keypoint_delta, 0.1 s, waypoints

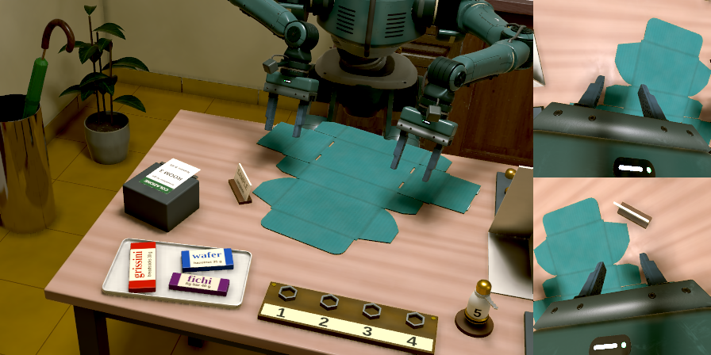R 71 856 1456, -16 90 -40, -86 7 50, 60. L 335 857 1308, -27 91 -33, -86 -7 50, 60. Base. Camera 977, 2 56 83, 100 -4 0

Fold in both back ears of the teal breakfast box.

R509562522521516536522516537 L510562511520516538520516538 B501500500
